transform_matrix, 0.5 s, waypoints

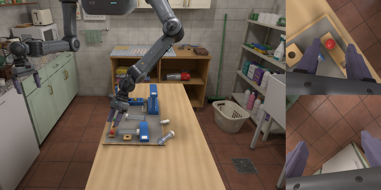R 475 -299 244, 9 12 -99, 94 -34 4, 94. L 466 151 89, 42 -28 -87, -56 -83 0, 46. Base. Camera 1289 480 687, -88 -18 -45, -20 98 0
right matrix: 0.331 0.940 0.085 0.475 0.933 -0.340 0.122 -0.299 0.144 0.039 -0.989 0.244; gripper: 0.094
left matrix: 0.717 -0.559 0.416 0.466 -0.485 -0.829 -0.278 0.151 0.501 -0.002 -0.866 0.089; gripper: 0.046
base: 0.000 0.000 0.000

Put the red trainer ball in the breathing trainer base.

right matrix: 0.331 0.940 0.085 0.475 0.932 -0.340 0.123 -0.299 0.144 0.038 -0.989 0.244
left matrix: 0.717 -0.559 0.417 0.472 -0.485 -0.829 -0.277 0.151 0.501 -0.003 -0.866 0.088
